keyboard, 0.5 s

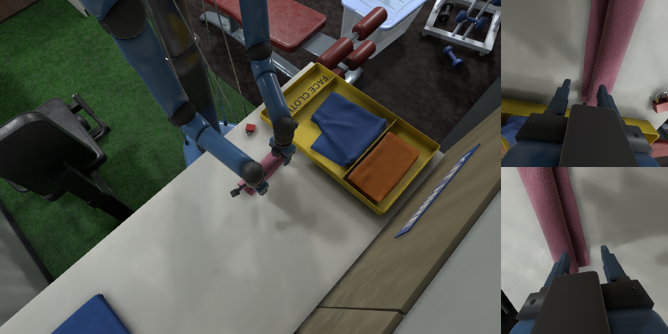R -20 1163 433, 5 99 15, 71 7 -70, 61. L 79 1148 551, 0 100 -4, -70 3 71, 52. Base. Camera 1206, -4 91 41, 100 4 0

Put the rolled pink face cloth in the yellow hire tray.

R> a1 r1 i5 l5 L> a58 r4 s8 k4 l6
